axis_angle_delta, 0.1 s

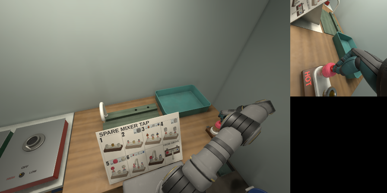R 297 -444 146, 0 0 -100, 82 57 0, 0, tips 12 32 105, 15 39 104, 5 37 59. Base. Camera 16 135 761, 70 -22 -68, -30 -95 0

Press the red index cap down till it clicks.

position: 0.0 0.0 -1.8; rotation: 0.73 0.67 0.10 0.4; thumb: 0.1 1.0 -0.3; index: 0.0 -0.5 -0.2; middle: 0.0 0.0 -0.1
base: 0.0 0.0 0.0
